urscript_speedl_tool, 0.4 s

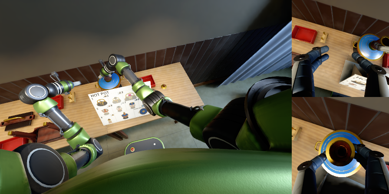R -303 691 531, -35 85 40, 75 0 66, 42, tips 0 -30 145, 12 29 146, -12 29 146. L -452 585 357, -27 82 51, 88 -1 47, 58, tips 0 38 146, 12 -37 147, -12 -37 147. Base. Camera 907, 0 90 44, 100 0 0

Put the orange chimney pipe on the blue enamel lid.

speedl(in_tool([0.000, 0.000, 0.000, 0.00, 0.00, 0.00]), a=5) # right
rq_move(147) # right
set_thumb([0.000, -0.057, 0.011]) # right
set_index([0.000, 0.051, 0.007]) # right
set_middle([0.000, 0.045, 0.007]) # right
speedl(in_tool([0.000, 0.000, 0.000, 0.00, 0.00, 0.00]), a=5) # left
rq_move(138) # left
set_thumb([0.000, 0.000, 0.000]) # left
set_index([0.000, 0.000, 0.000]) # left
set_middle([0.000, 0.000, 0.000]) # left
set_base([0.000, 0.000, 0.000])
